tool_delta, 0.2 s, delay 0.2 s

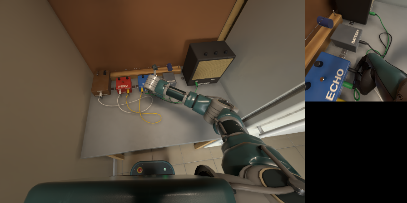R 9 644 470, -43 82 39, 90 42 11, 0, tips 13 38 105, 19 58 108, 6 43 69, -9 40 61, -21 40 55. Base. Head -1 59. Camera 670, 0 86 51, 100 0 0

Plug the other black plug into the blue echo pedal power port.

R495501497501500499509t504492501i499507499m500500504r499500503l500500503 B501500501
